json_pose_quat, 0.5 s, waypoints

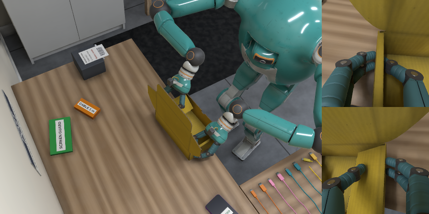R 587 -84 62, 67 11 -73, 2 -99 -14, 36, tips 0 -27 146, 12 26 147, -12 26 147. L 626 129 28, 77 -5 -63, -7 -100 -1, 4, tips 0 16 144, 12 -6 145, -12 -6 146. Base. Camera 1104 431 1199, -37 -40 -84, -75 66 2
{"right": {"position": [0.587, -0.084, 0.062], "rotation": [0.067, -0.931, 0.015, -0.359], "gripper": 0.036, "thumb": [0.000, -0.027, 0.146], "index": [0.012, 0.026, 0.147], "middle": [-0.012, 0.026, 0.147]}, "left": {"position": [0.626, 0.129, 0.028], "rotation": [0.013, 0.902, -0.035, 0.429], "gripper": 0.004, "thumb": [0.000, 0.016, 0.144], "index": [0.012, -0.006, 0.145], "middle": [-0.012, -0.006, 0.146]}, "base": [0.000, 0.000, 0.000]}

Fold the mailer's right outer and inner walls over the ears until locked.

{"right": {"position": [0.599, -0.085, 0.032], "rotation": [-0.023, -0.918, 0.044, -0.394], "gripper": 0.020, "thumb": [0.000, -0.025, 0.146], "index": [0.012, 0.022, 0.146], "middle": [-0.012, 0.023, 0.146]}, "left": {"position": [0.626, 0.129, 0.019], "rotation": [0.012, 0.902, -0.036, 0.430], "gripper": 0.000, "thumb": [0.000, 0.004, 0.139], "index": [0.012, 0.004, 0.141], "middle": [-0.012, 0.005, 0.141]}}
